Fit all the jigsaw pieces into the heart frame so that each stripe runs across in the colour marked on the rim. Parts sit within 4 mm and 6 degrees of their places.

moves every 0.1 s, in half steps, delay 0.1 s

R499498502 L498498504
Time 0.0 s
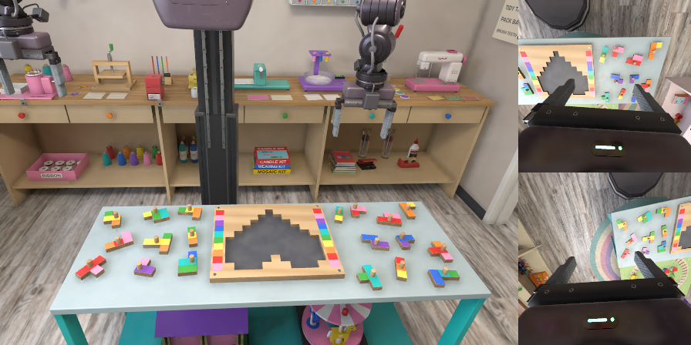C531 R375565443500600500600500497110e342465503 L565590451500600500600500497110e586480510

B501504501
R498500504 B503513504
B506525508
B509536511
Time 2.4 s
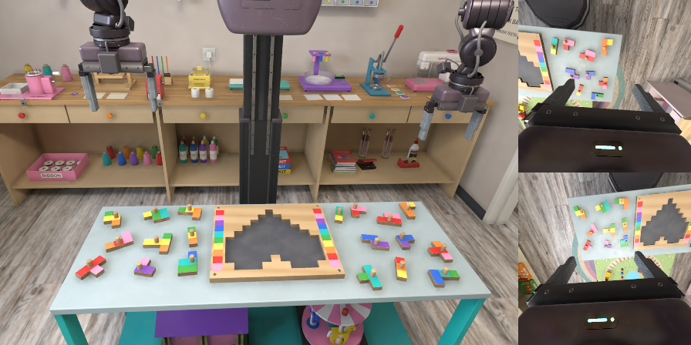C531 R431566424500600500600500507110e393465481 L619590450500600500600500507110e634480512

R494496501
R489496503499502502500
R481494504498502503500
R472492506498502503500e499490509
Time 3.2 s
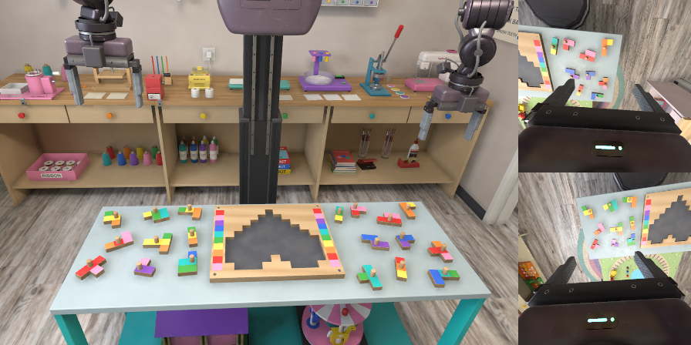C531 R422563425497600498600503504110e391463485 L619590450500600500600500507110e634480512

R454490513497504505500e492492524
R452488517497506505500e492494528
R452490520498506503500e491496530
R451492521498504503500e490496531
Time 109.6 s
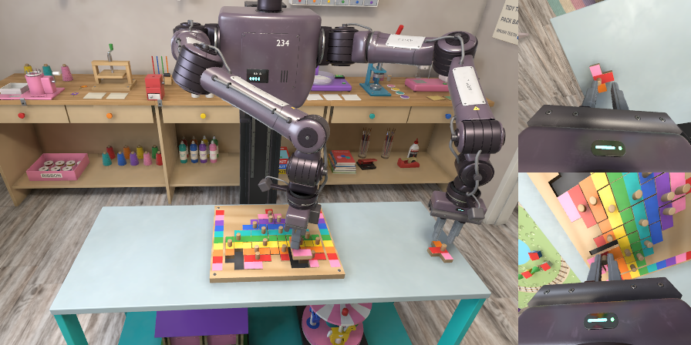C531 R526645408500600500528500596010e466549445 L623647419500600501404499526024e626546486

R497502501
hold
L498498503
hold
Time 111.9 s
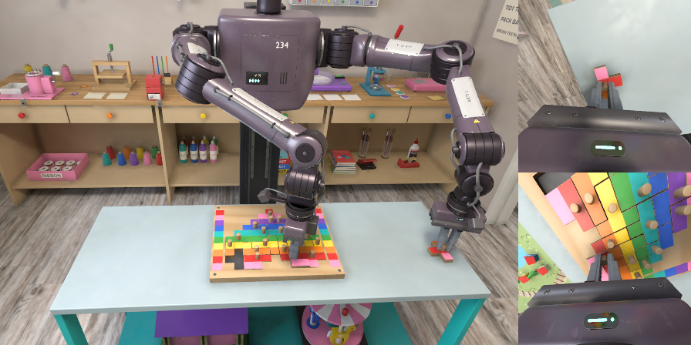C531 R525653408500600500529500596010e467554445 L625655419500600500403500526010e626550486

R496500502
hold
hold
R498500503500500500510 L497486501
R498500503500500500507 L494470501
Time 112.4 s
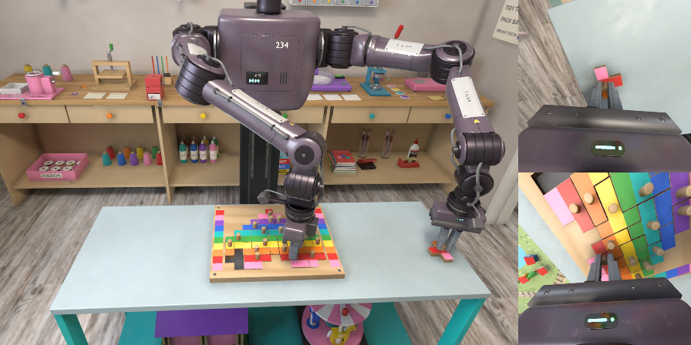C531 R525653408500600500529500596010e467554445 L625655419500600500403500526010e626550486

L476452501
L452442498
L419454494
R496494502 L390474490
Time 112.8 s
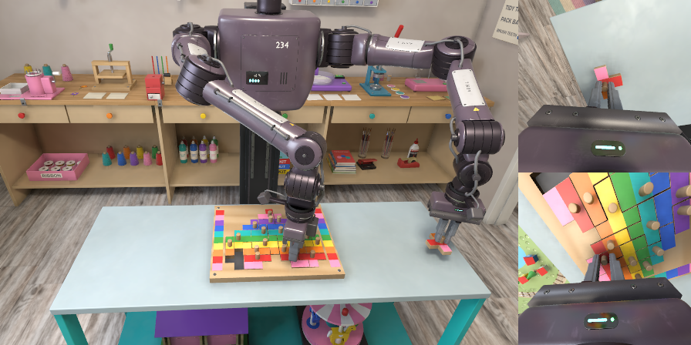C531 R525654409500600500529500596017e467554445 L620646419500600500403500526010e627547487

R494482501 L376488490
R489466503500500500540 L372496490502502501500e462496448
R471442508500500500540 L373498491e454496442
R448422512500500500540 L373498491
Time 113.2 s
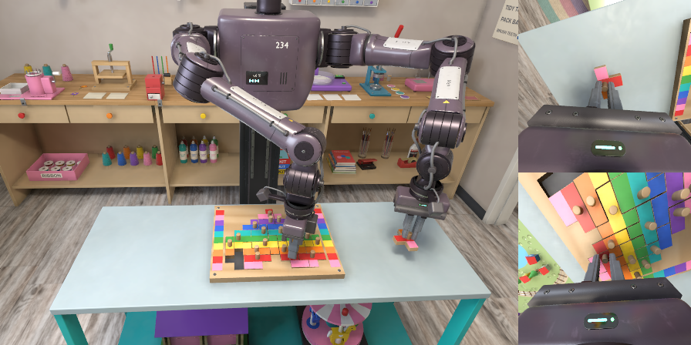C531 R524650408500600500529500596017e465552444 L594643416500600500403500526010e621546479

R424416516500500500540e421432498 L370498492
R407424520500500500540e411430506 L372498490
R402450521500500500530e408454511 L373496488
R400476520e410478515 L372498490
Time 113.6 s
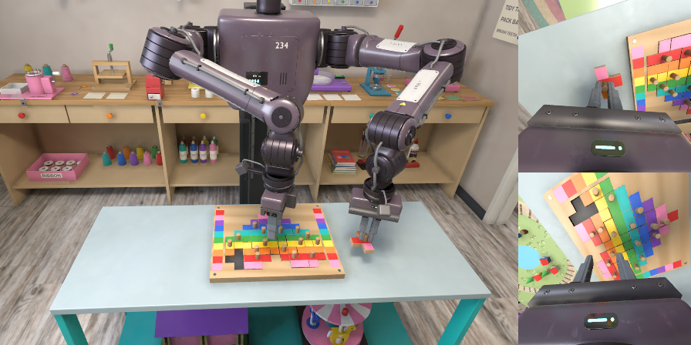C531 R510633411500600499529501596050e447539444 L566643414500600501404500526010e609546467

R402490521e413490518 L372498490e408496447
R402496521e417494523 L374498489e401490452
R402500521 L374498489e394500459
R402500521 L373498491498502499500
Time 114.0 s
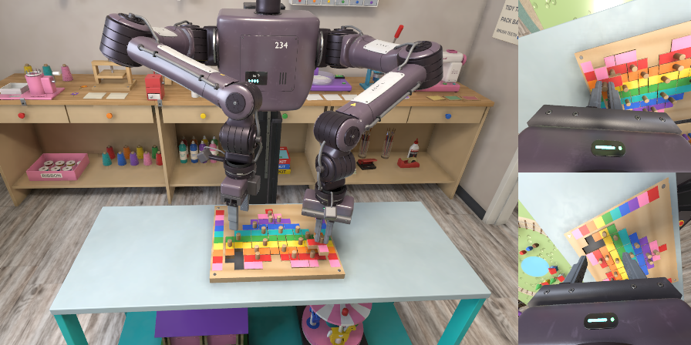C531 R488630415500600500529500596066e427535449 L538643411500600501404500526010e590545456

R403498519 L374498489
R403498519 L376498490
R405498520 L380500491
R409498521e440502547 L389502492
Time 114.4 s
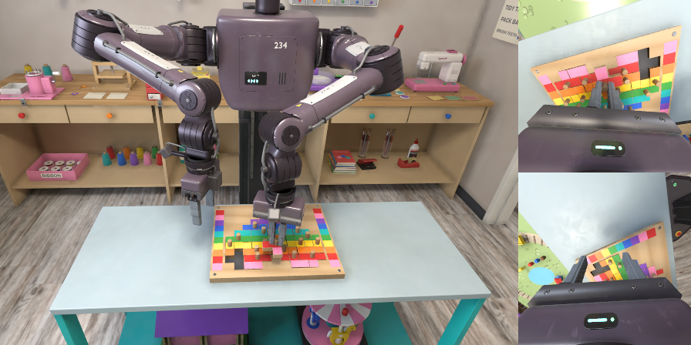C531 R466630419500600500529500596066e408535458 L510643408501600501404500527010e565548450

R423498518e452498543 L418510495
R442498513 L450514497
R469498509 L479514499
R491498504 L497510501
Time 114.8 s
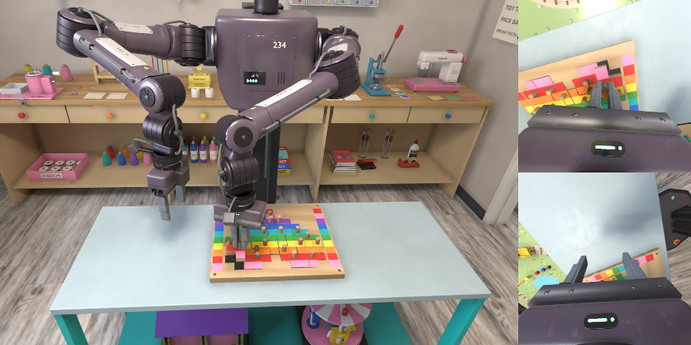C531 R449630423500600500529500596066e396535468 L491645407501600501404501527010e545552452

hold
L505500503
hold
hold
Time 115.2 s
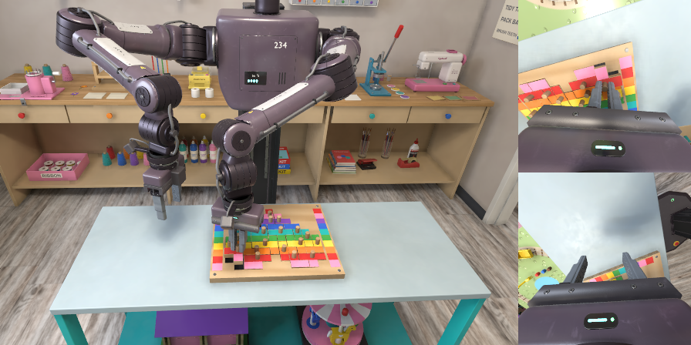C531 R447630423500600500529500596066e395536469 L491646406500600500404500527010e544553452

R501498503
hold
R503498502 L505498503
R506498502 L508498503
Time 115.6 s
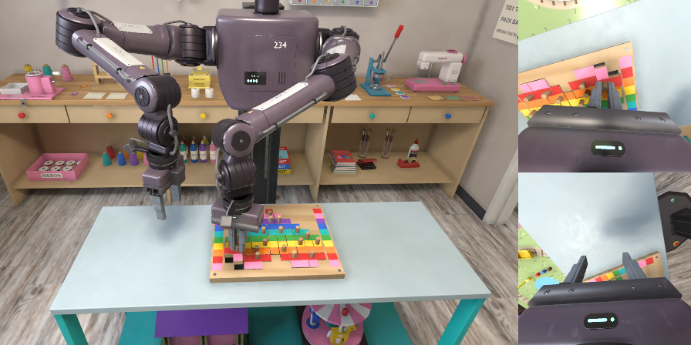C531 R447630423500600500529500596066e395536469 L490646406500600500404500527010e544553452

hold
hold
hold
L502508504
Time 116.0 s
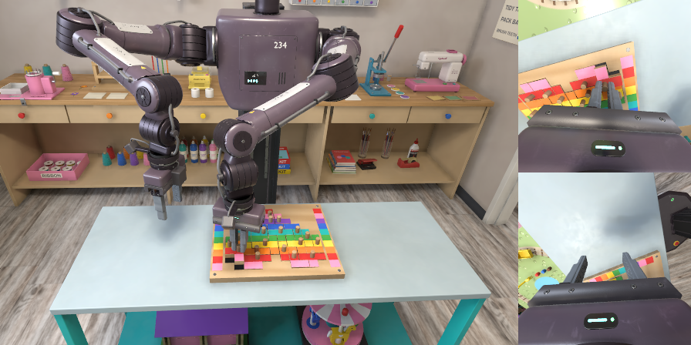C531 R448630423500600500529500596066e396536468 L491646406500600500404500527010e545553452

L502516504
L502518504
L502514504
L502510504
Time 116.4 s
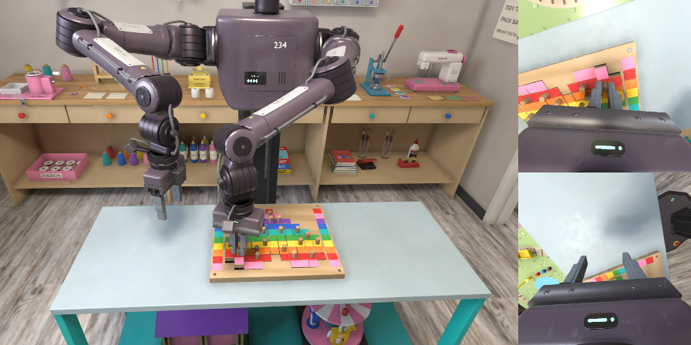C531 R448630423500600500529500596066e396536468 L491650406500600500404500527010e544554452

L502510504
L502510504
L502510504
L503506502
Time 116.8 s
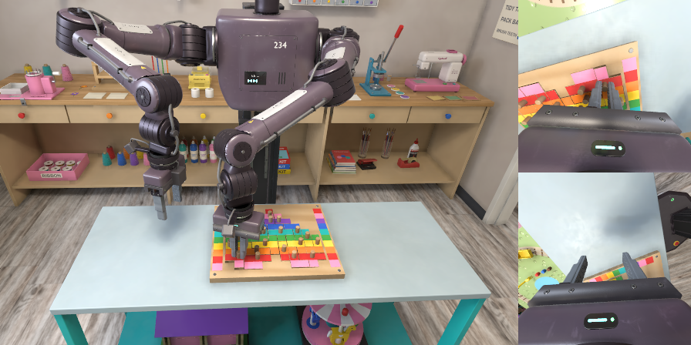C531 R448630423500600500529500596066e396536468 L491652406500600500404500527010e543556453

L503504502
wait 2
L502500504500500500510
L502500504500500500507
hold
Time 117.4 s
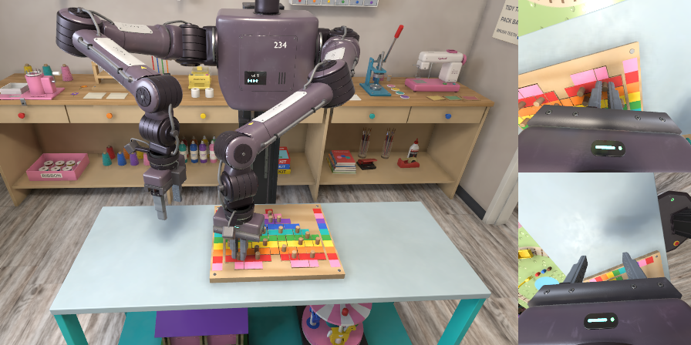C531 R448630423500600500529500596066e396536468 L491653406500600500404500527010e543557453

hold
hold
hold
L502488504
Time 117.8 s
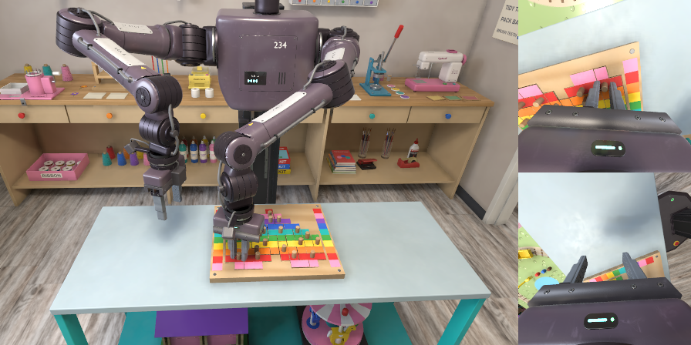C531 R448630423500600500529500596066e396536468 L491654406500600500404500527017e543557453

L502474504
L507454504500500500540
L515430507502500501540
L535412512500500500540e548438492
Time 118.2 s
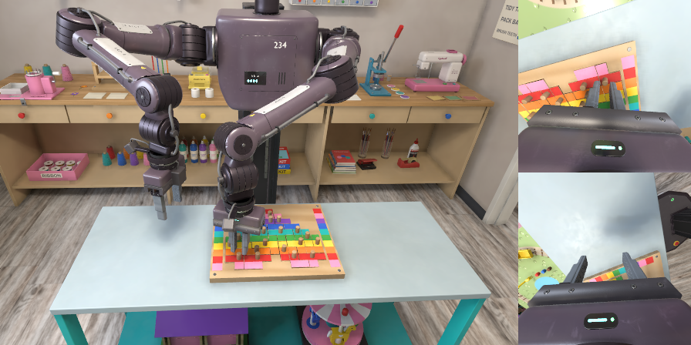C531 R448630423500600500529500596066e396536468 L492646407500600500404500527017e545554452

L559408523500500500540e572410498
L578418530500500500540e582416505
L589434535500500500529e587432512
L582456531502500501500e579448517
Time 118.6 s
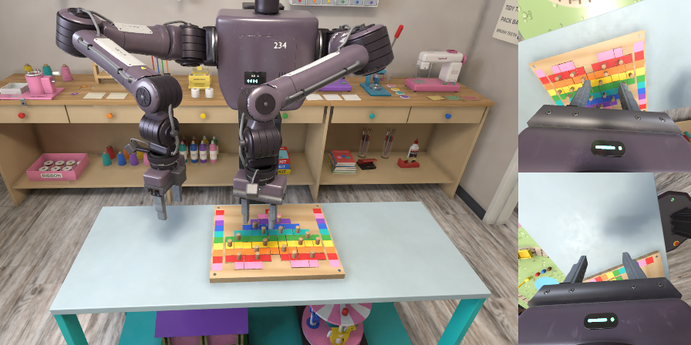C531 R448630423500600500529500596066e396536468 L505628411500600500404500527057e561537452

L570482528e561472515
L547496520
L524500510
L510498504
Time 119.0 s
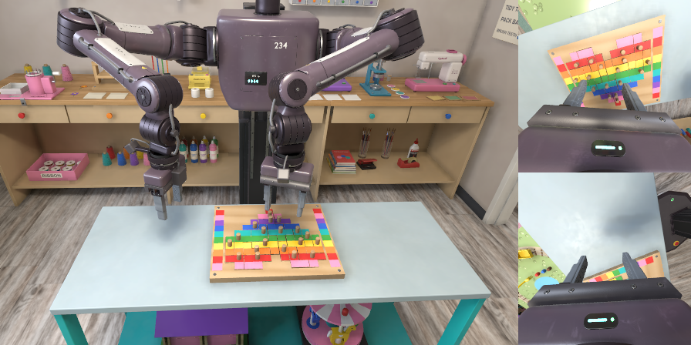C531 R448630423500600500529500596066e396536469 L518624416500600500404499527066e576529455

hold
hold
hold
hold
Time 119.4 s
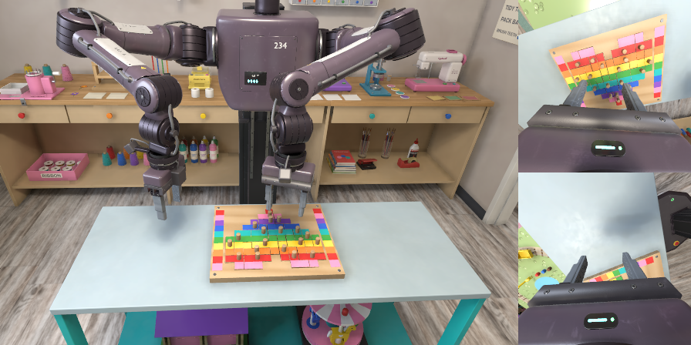C531 R448630423500600500529500596066e395536469 L518624416500600501404500527066e577529455

hold
hold
hold
hold
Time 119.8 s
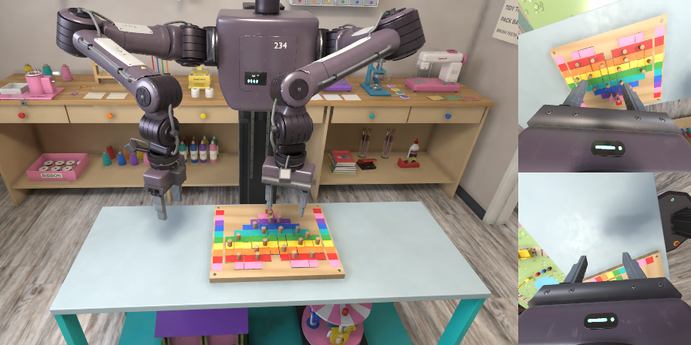C531 R448630423500600500529500596066e395536469 L518624416500600501404500527066e576529455

hold
hold
hold
hold
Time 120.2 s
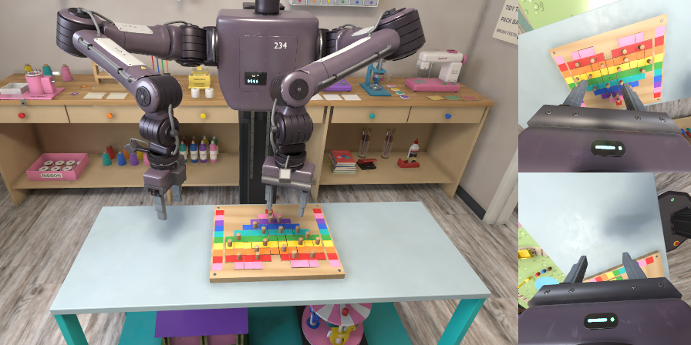C531 R448630423500600500529500596066e396536469 L518624416500600501404500527066e576529455

done
